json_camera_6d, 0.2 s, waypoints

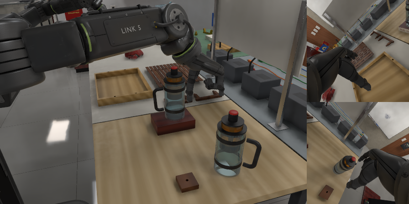R 128 -18 586, 7 89 45, 97 -17 19, 48, tips 12 -2 104, 12 81 105, 5 37 62, -9 34 55, -18 33 50. L -175 -303 1121, 5 88 47, -97 15 -18, 81, tips 13 10 103, 18 -89 104, 3 -90 105, -11 -90 102, -24 -88 86. Base. Camera 1328, -5 -88 -47
{"right": {"position": [0.128, -0.018, 0.586], "rotation": [-0.243, -0.419, 0.875, 0.968, -0.169, 0.188], "gripper": 0.048, "thumb": [0.012, -0.002, 0.104], "index": [0.012, 0.081, 0.105], "middle": [0.005, 0.037, 0.062], "ring": [-0.009, 0.034, 0.055], "little": [-0.018, 0.033, 0.050]}, "left": {"position": [-0.175, -0.303, 1.121], "rotation": [0.230, 0.443, -0.867, -0.972, 0.151, -0.181], "gripper": 0.081, "thumb": [0.013, 0.010, 0.103], "index": [0.018, -0.089, 0.104], "middle": [0.003, -0.090, 0.105], "ring": [-0.011, -0.090, 0.102], "little": [-0.024, -0.088, 0.086]}, "base": [0.000, 0.000, 0.000]}

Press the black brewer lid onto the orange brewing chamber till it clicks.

{"done": true}
